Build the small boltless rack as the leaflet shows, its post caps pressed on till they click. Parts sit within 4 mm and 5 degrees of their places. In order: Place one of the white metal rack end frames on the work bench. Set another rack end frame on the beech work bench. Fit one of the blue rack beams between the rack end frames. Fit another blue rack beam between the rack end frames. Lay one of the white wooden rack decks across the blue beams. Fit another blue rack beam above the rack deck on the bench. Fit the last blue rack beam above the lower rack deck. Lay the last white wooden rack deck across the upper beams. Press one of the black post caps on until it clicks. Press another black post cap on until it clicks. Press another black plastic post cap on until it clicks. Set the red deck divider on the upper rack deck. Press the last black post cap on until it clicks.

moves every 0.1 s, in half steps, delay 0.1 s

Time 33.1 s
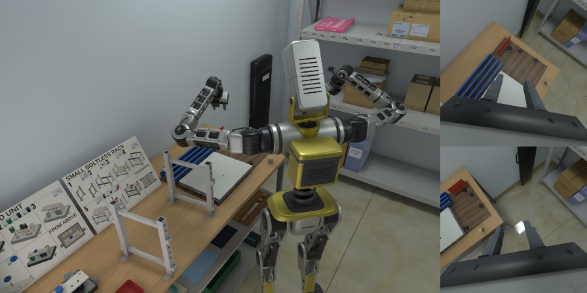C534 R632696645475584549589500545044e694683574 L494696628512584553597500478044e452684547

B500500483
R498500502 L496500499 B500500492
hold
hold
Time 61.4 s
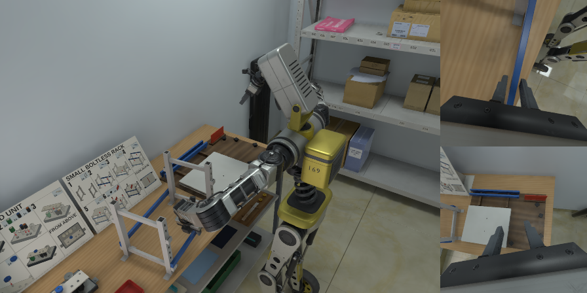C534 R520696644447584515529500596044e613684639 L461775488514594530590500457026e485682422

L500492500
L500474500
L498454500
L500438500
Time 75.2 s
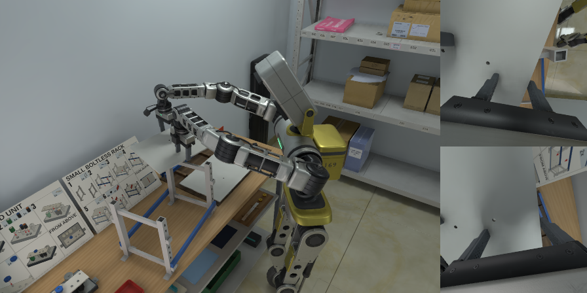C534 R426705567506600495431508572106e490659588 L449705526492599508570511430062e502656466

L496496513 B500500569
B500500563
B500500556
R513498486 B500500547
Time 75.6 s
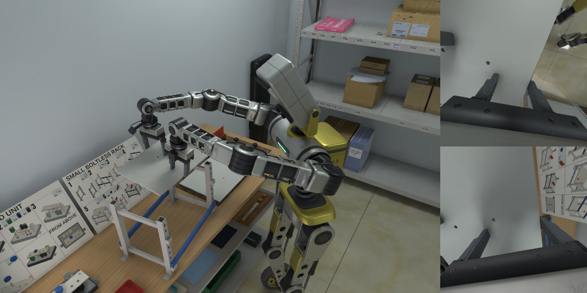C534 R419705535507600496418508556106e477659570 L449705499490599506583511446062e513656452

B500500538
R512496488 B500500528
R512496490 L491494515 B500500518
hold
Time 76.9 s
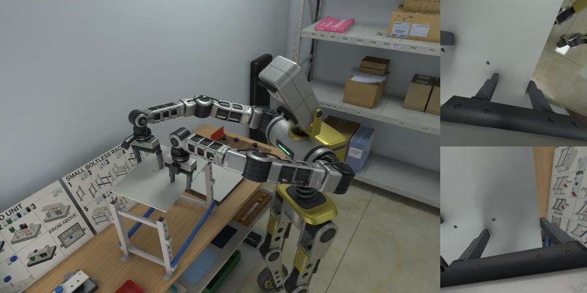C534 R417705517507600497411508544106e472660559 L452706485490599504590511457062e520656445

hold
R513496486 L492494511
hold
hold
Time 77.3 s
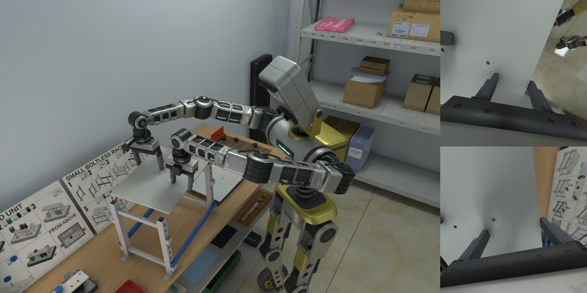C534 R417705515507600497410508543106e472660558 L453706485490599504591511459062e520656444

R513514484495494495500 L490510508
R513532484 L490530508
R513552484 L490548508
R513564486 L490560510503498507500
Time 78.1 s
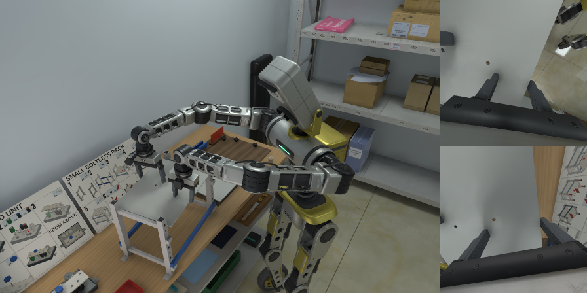C534 R417727515507600497410508542106e470670561 L453728484490599504591511459062e518666442

R515570484 L490566510
R515570486 L490566512
R515570484 L490564510
R515570484 L490564510
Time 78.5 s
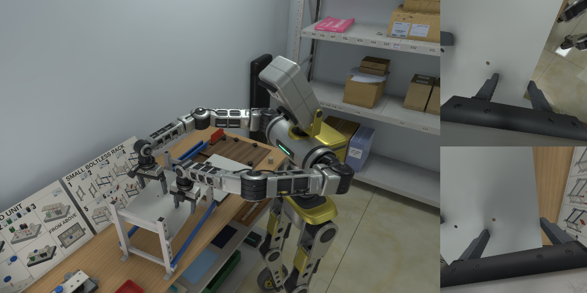C534 R417741515507600497410508542106e469677561 L453742484490599504591511459062e517675442

R515570484 L488564510
R515568484 L488564512
R515564484 L490558512
R517556485 L490548512
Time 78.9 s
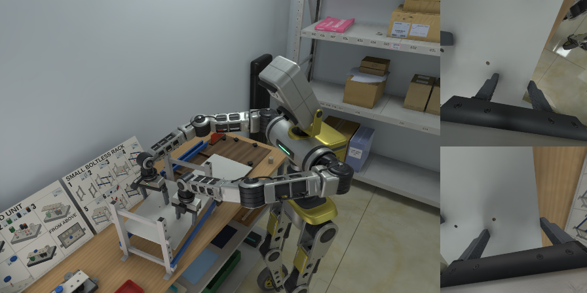C534 R417756515507600497410508542106e470685558 L453757484490599504591511459062e516684444

R517532485 L488524510
R515510484 L488504512
hold
hold
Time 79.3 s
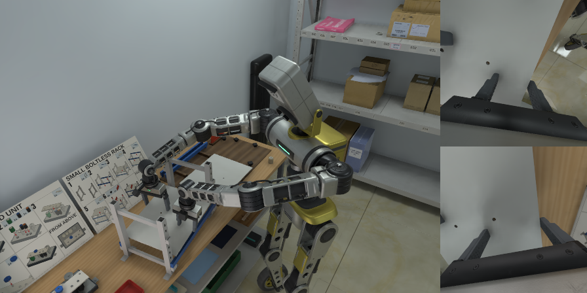C534 R417762515507600497410508542106e470687557 L453763484490599504591511460062e516686445

hold
R517508485497496493500 L488498512503500505500
R519516487496498491500 L490504512504502503500
R517520487 L490508512
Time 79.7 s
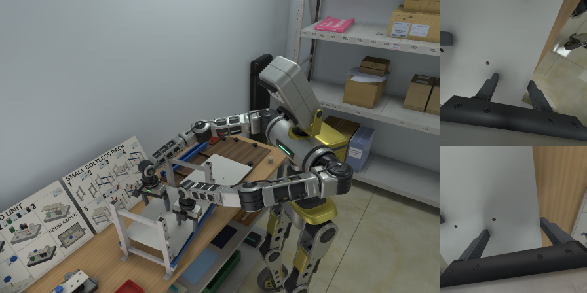C534 R417764515508600497410509543106e470689556 L453764484491600503590510459062e516687447

R517520485 L488510512
R517520483 L488514510
R515518484 L488512512
L490504512
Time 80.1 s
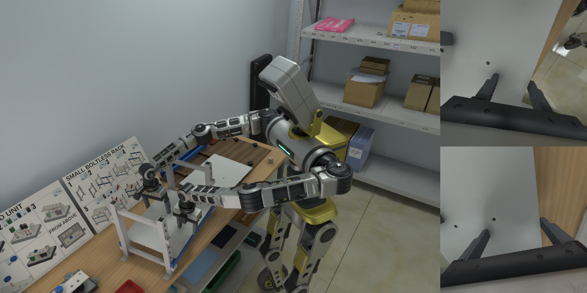C534 R417768515508600496410509543106e471691554 L453768484491600503590510458062e516690448

R517504483 L490498512
hold
hold
R497502491497496495500 L508494503502498502500
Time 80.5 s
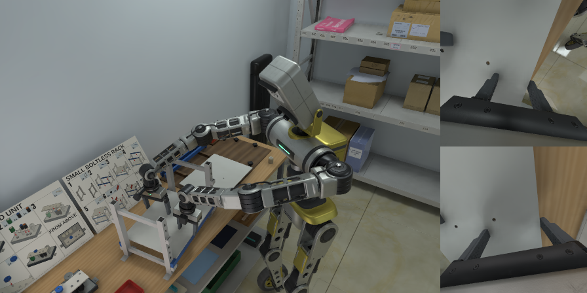C534 R417768515508600496410509543106e471691555 L453769484491599504590510458062e516690448

R480498500498496498500 L525490496502498500500
R479472506 L526468490
R486444510498498500491 L516444489502498500500
R493424519497500506500 L513434482504490503500
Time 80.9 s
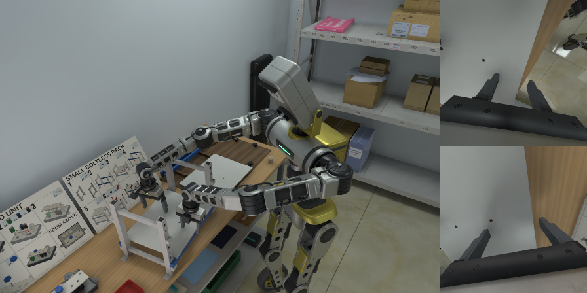C534 R413760516508600495409509541095e471690551 L457760482490599505591511460060e517684440

R497416530496502511476 L517440471508478503497
R499410538493502517500e501428608 L521450461511472506500e526452434
R502410547490504521485 L522460455511470506500
R505412550488504520500 L522464455511468506500
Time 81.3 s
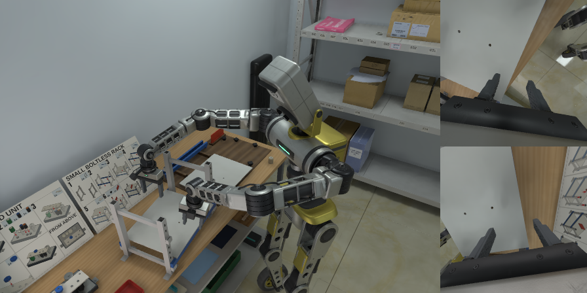C534 R413743524495599491410500543065e471675574 L461751475484598509596517479057e522674426

R505412550490504521486 L520466455511466506496
R503410549490504521500 L521466453513466506500
R503410549490502521485 L521464453513468508500
R501410549490502521500 L521464453511468508500
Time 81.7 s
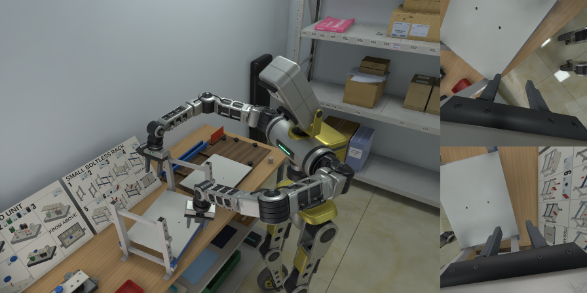C534 R414723535479596483412488545036e479668594 L466743464476596513597524506053e531668413

R503412551490504521488 L523466453511468506496
R504420560493504519500 L521464453511468506500
R506432570495504517500 L521464453511468506500
R509466585500506512500 L521464453513468506500
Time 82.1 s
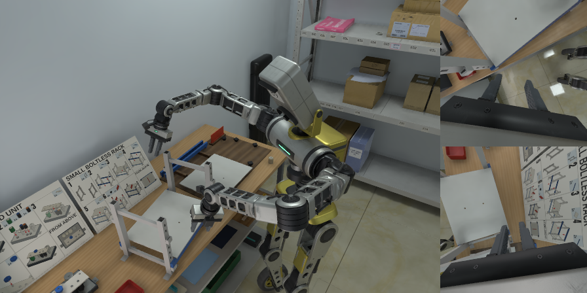C534 R415706549464591479416478549024e488667608 L470735454467593514591527532049e542664402

R513502596505506507500 L521464453513466508496e555480465
R514532594508506503500 L521466453511466508500
R513552588508504501500 L521464453511468506500
R513562584506504501500 L521464451511468504500
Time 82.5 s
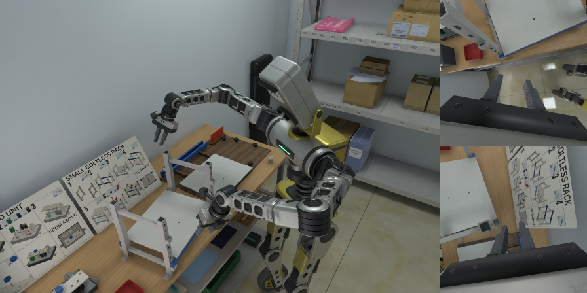C534 R418711569459590484419472551024e499673618 L475727443458590514578528556045e555661395

R513564584506506501500 L521464449511468504500
R513564584508506501500 L523464449512466502500
R512564581508504501500 L523462449512466502500
R512564579506504501500 L523464449512468502500
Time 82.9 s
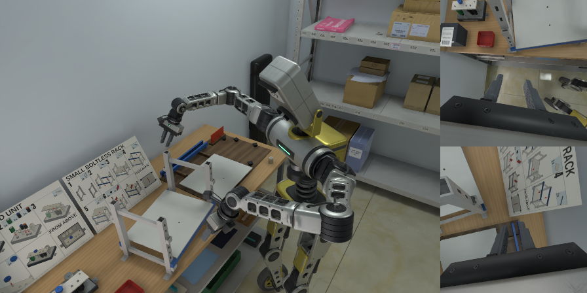C534 R421725587458590490421469553024e509679625 L480718432453588510560523576045e567660390

R514566582504504499500 L523464451512468502500
R516566580501504492500 L523464449512466502500e548494490
R516566578498502487500 L523464449512466502500
R516566578497500483500 L523464449512466502500
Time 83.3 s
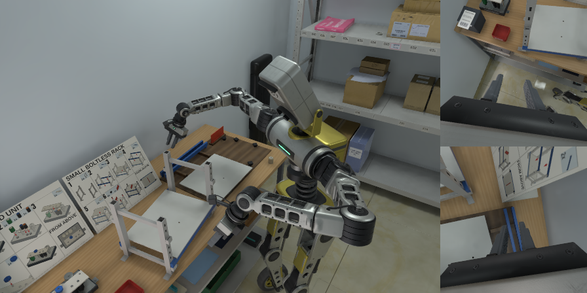C534 R425740605462592492421472554024e515681628 L485710421449586506538516591045e578659387

R518568578495500481500 L523462449514468502500
R519568577496500479500 L524464447514468502500
R519566577496500479500 L524464447512466502500
R517566576496500479500 L523464449512466502500
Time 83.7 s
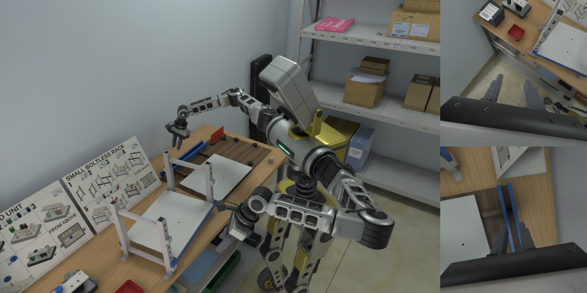C534 R429755622477597488418487555024e510681626 L491702409447584501514507599045e588661386

R517564574496500479500 L521464451512468502500
R515552562495500483500 L518472458508474501500
R510538546496500489500 L514478470506482501500
R505522527499500494500 L509488485504490501500
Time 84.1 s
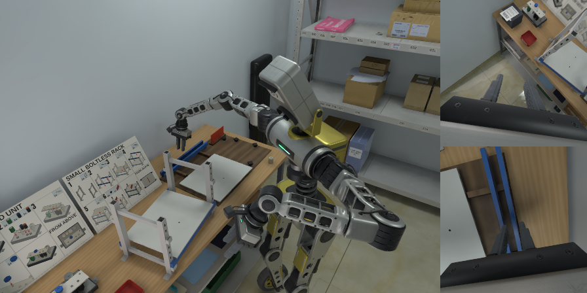C534 R432767636491598484417501555024e499683619 L495695400445584497493499600045e593662385

L503498494
hold
hold
hold
R509504504502502500500
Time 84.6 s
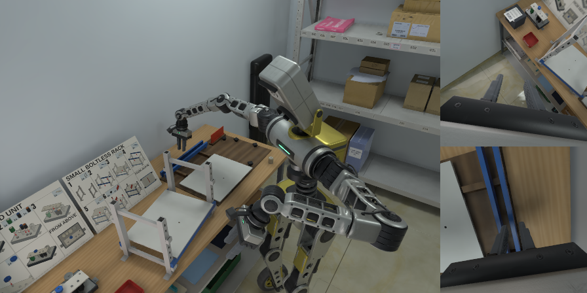C534 R433767637491598485417501555024e498684618 L495695400445584496492499600045e594663385

R515512505502504502500
R510524502
R501536496
R495542493
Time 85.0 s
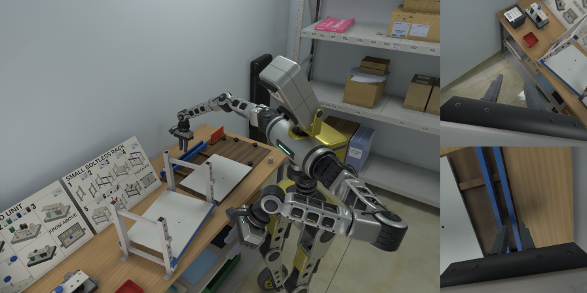C534 R434772637490598486418500557024e499685618 L495695400445584496492499600045e594663385

R495540495
R497536495
R497532495
R496520497
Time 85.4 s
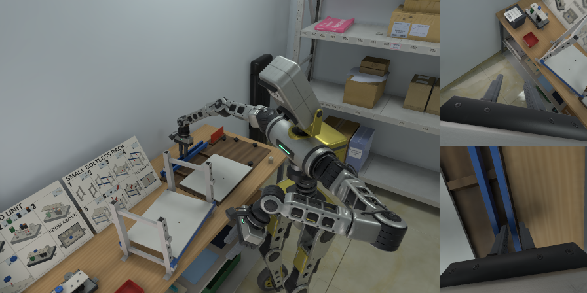C534 R434780636490598486418500557024e495691614 L495695400445584496492499600045e594663385

hold
hold
R502500500500500500476
R500500500
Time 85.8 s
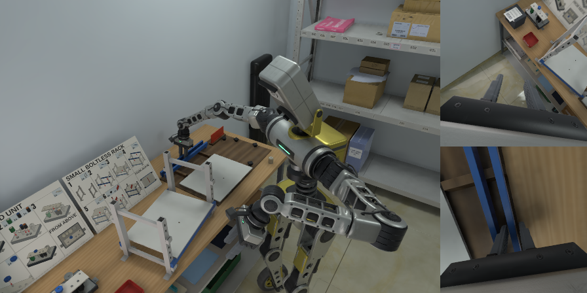C534 R433781636490598486418500557024e494692613 L495695400445584496492499600045e594663385

hold
hold
R500496500
R500484500
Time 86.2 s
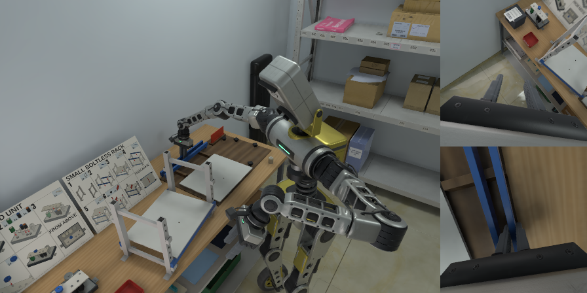C534 R433781635490598485418500557012e494691613 L495695400445584496492499600045e594663385

R500468500
R500450500500500500500
R502440500
R502446500
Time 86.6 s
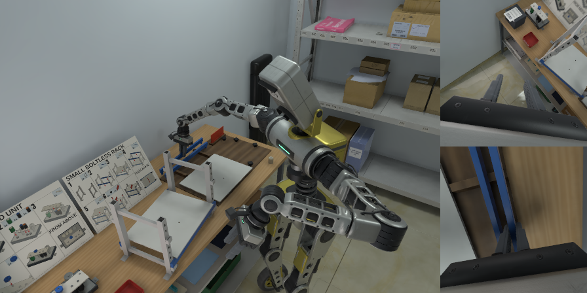C534 R433773636490599486418500557012e498685618 L495695400445584496492499600045e594663385

R500460500
R498478500
hold
hold
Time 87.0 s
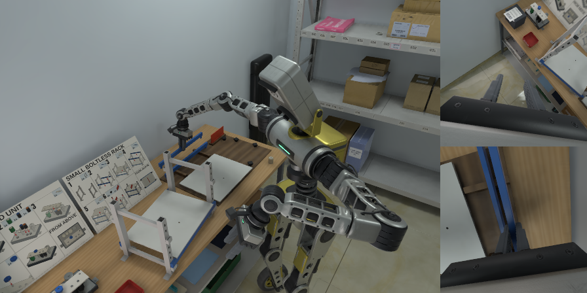C534 R433766636490598486418500557012e501683620 L495695400445584496492499600045e594663385

hold
R505476483502500502500
R508450465503498505500
R510430453504498509500
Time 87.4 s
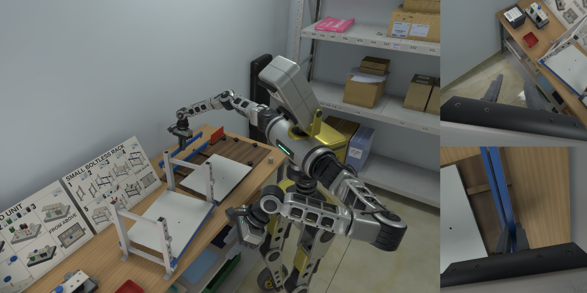C534 R435759631488598488417497556012e506681624 L495695400445584496492499600045e594663385

R510418445504498511500
R511412441506498511500
R513410441506498509500e544510516
R513412441506498509500e530512512 Le500492502
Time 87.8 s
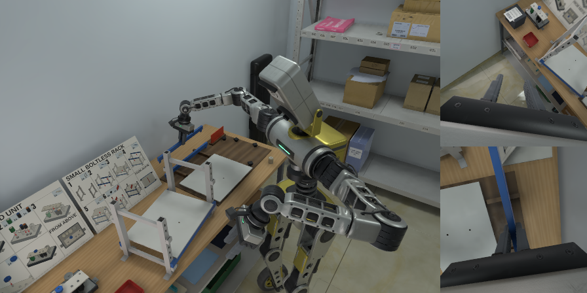C534 R437742620480598492417488555012e519682630 L495695400446584496492499600045e594663385

R511412441504498509500e517510505 L500498500
R511412439504498509500
R513414439506498509500
R513414439506498509500
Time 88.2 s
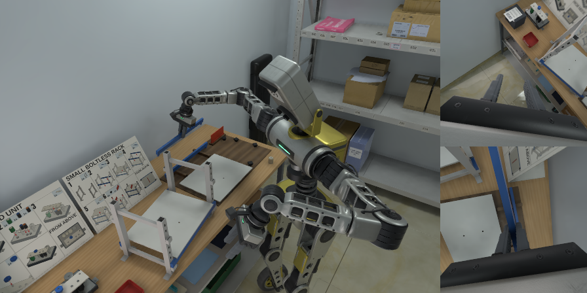C534 R439723607473596497418479553012e522683630 L495695400446584496492499600045e594662386

R511412439504498509500
R511414437504496509500
R514420431505496507500
R518436420
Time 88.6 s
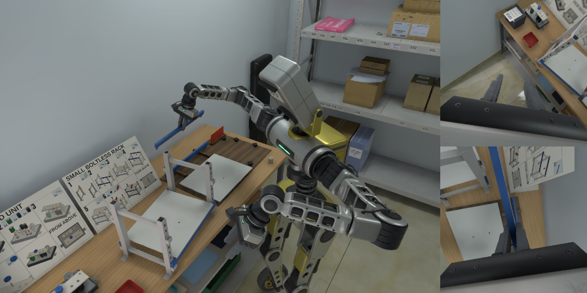C534 R442704593466594501419471551012e516680629 L495695400446584496492499600045e594662386

R521456408500498500500
R524478399497496495500
R527492395494496491500
R527498395494496489500
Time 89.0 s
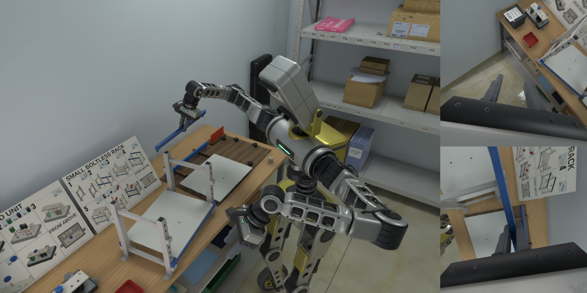C534 R448698568470595498417475550012e506675623 L495695400446584496492499600045e594662386

R527500393494496489500
R527498393494496491500e447466454
R527498393494496491500
R527496395494496491500
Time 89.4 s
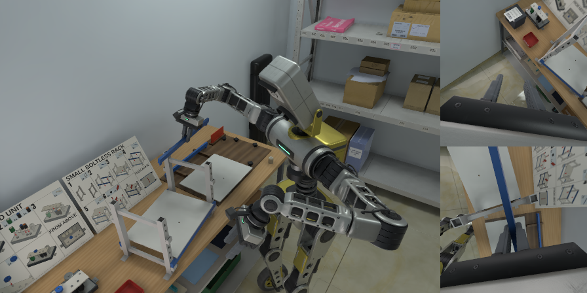C534 R453698548476597494414482549012e494668613 L495695400446584496492499600045e594662386

R527498395494496491500
R527498395494498491500
R527498395494498491500
R527498395494496491500e461474424
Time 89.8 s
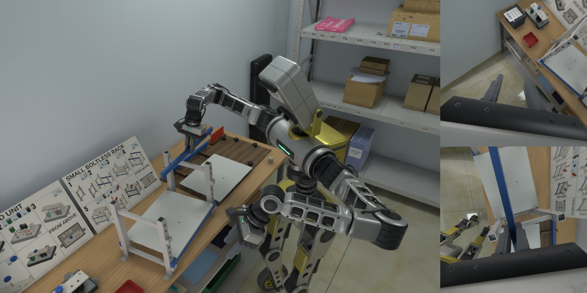C534 R459698524484598489413491548012e482663598 L495695400445584496492499600045e594662386

R527498395495496493500e465474421
R527500395495496493500e468480415
R527510397495496493500e472490416
R525530407495498493500e477502423
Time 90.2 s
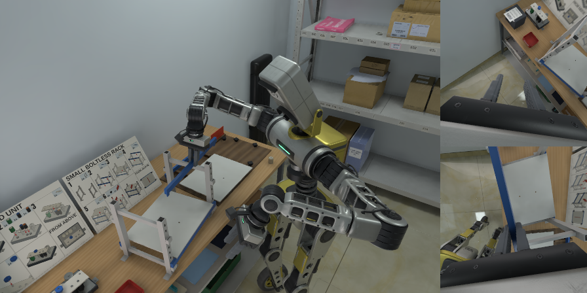C534 R465699498491599486411498545012e475659580 L495695400446584496492499600045e594662386

R521554416497498495500e482514432
R514574431
R507584448498498500500
R492582474
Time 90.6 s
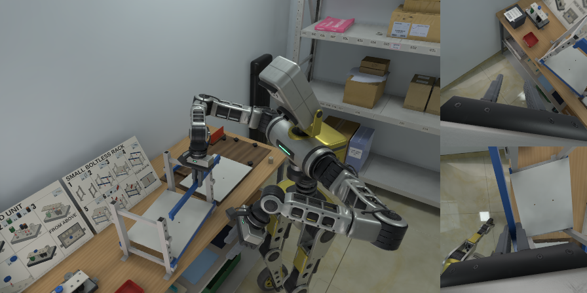C534 R468716485493599484410501544012e471664566 L495695400445584496492499600045e594662386

R478574496
R472562507
R474548512
R482526509
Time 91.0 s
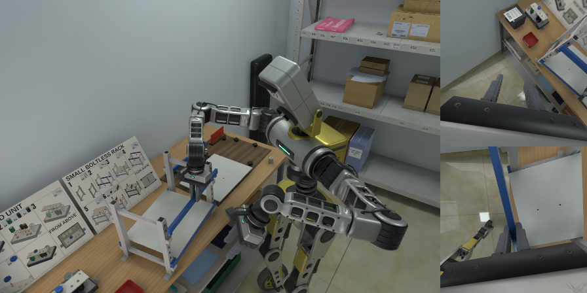C534 R463728486493598484410501544012e470671566 L495695400445584496492499600045e594662386

R493508505
hold
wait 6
R500500502
R495504503500498500500
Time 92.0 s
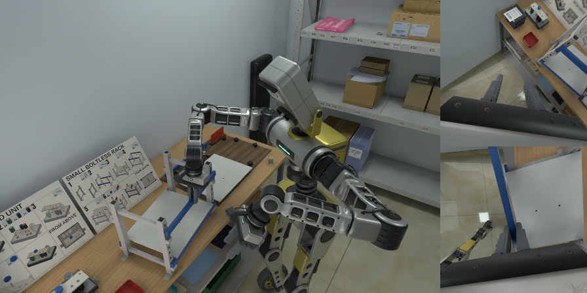C534 R462729486493598484410500544012e470672567 L495695400445584496492499600045e594662386

R493506503
R495508503
R498508502
R500510500
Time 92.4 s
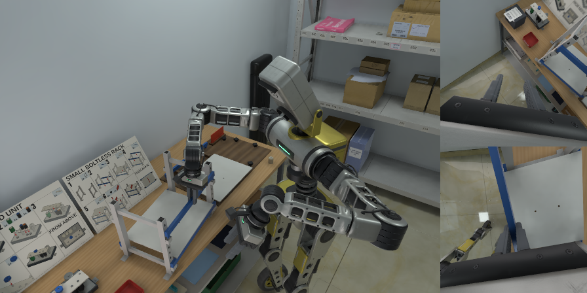C534 R461731487493598484410500543012e470673568 L495695400445584496492499600045e594662386

R500510500
R500510500
R500510500498500498500
R500510500
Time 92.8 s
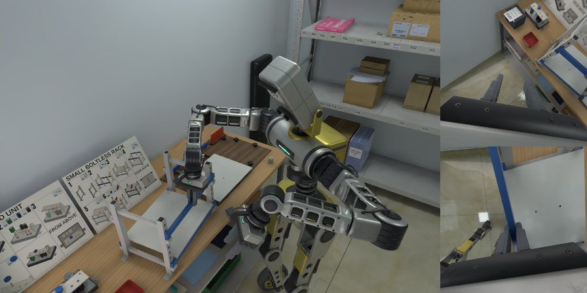C534 R461734487494598484410502543012e470674568 L495695400445584496492499600045e594662386

R500510500
R500510500
R500508500
hold
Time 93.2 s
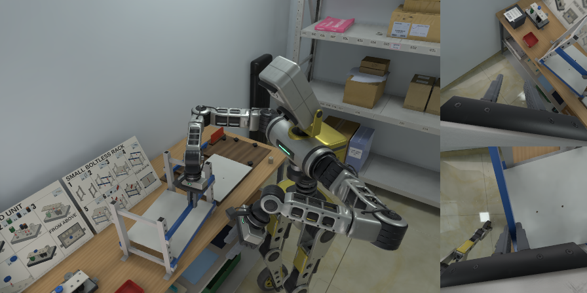C534 R461735487494598483410501543012e470675568 L495695400445584496492499600045e594662386

hold
R500504500500500500514
hold
hold
hold
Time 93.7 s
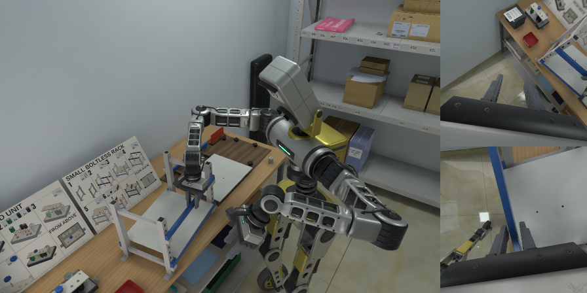C534 R461736487494598484410501543026e470675568 L495695400446584496492499600045e594662386

R502488502
R503462507
R501442518497500504500
R497436538490500508500e512470557
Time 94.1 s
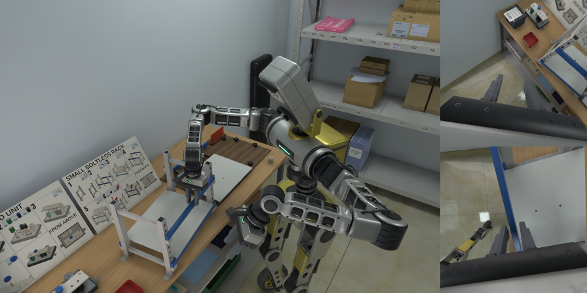C534 R461729489493598483410501543026e471672570 L495695400445584496492499600045e594662386

R491444561486502512497e521476585
R488456581485504516500
R483466594487506516500
R482472598493506515500
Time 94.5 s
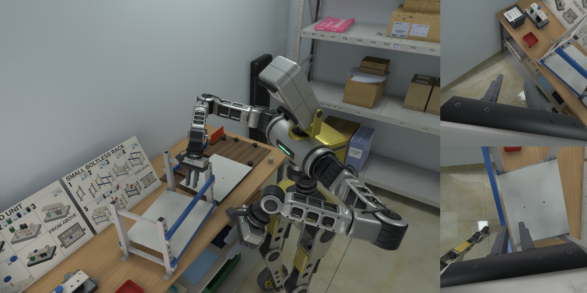C534 R458717508479594472412495547023e478670592 L495695400445584496492499600045e594662386

R484476601498506514500
R484476601500506512500
R484478603502506513500
R484484603502506513500
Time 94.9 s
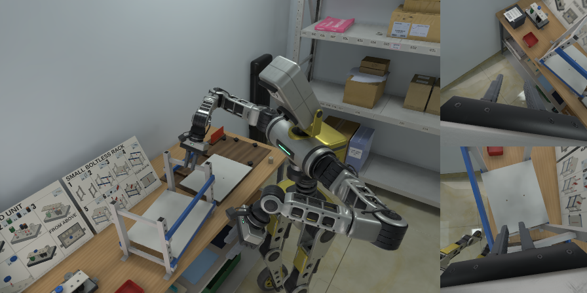C534 R455713528470591473414487550023e491673612 L495695400445584496492499600045e594662386

R484496603502506511500
R484514603504508509500
R484530599507508507500
R485544595507506505500
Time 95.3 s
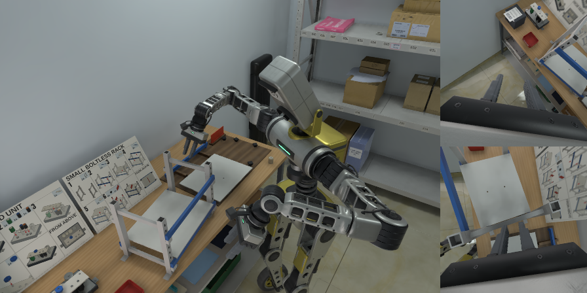C534 R452715550462590477418479554023e508678625 L495695400445584496492499600045e594662386

R485552593508506503500
R487554593509506504500e565518524
R487552593509506504500e560518519
R486552591509508506500
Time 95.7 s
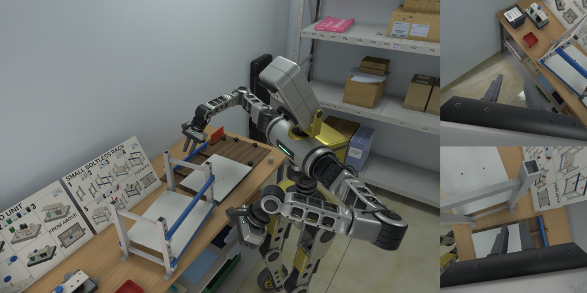C534 R449727571459590484421474556023e523682631 L495695400445584496492499600045e594662386

R488552591508506503500
R490554592504504501500
R488554589500504498500
R490554590497502491500e524504504
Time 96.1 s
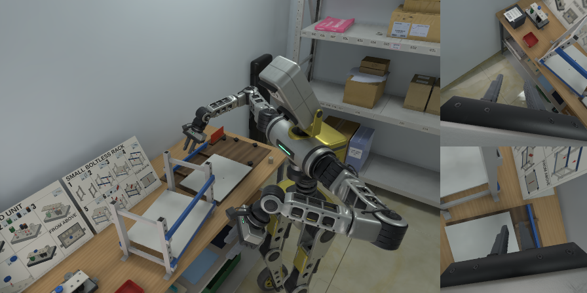C534 R446740594458590488424472558023e532682633 L495695400445584496492499600045e594662386

R490554588494498489500e512506502
R491554586492498488500e500502500
R493556586490498486500e484502497
R493556584491496484500e470502495
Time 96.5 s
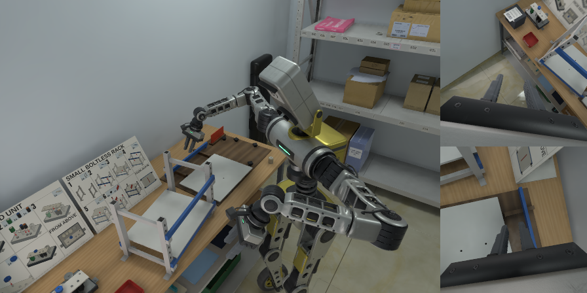C534 R445751611466592482421483559023e532683633 L495695400445584496492499600045e594662386

R491556584490496486500e461504491
R493556586490496486500e450502487
R494550580492496486500
R494540566494498489500
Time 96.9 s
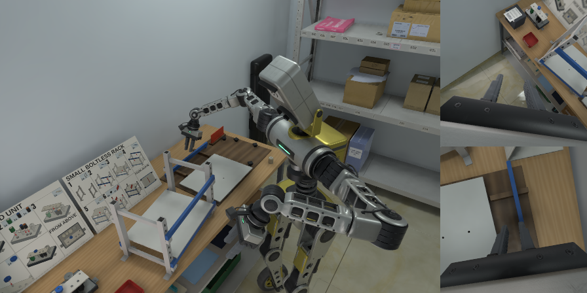C534 R443764630479594473418498557023e521683630 L495695400445584496492499600045e594662386

R494524546
R496510522498500498500
hold
R500502500
